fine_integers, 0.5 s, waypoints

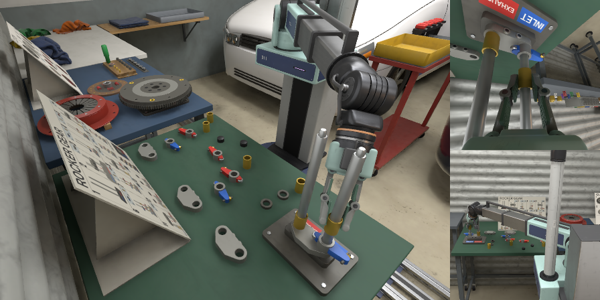R 701 651 889, 51 28 -81, -48 88 1, 24. Camera 1031 759 1264, -49 -63 -60, -78 62 -2
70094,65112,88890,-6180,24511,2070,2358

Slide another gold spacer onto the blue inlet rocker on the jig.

70093,65118,85683,-5968,24537,1897,3476
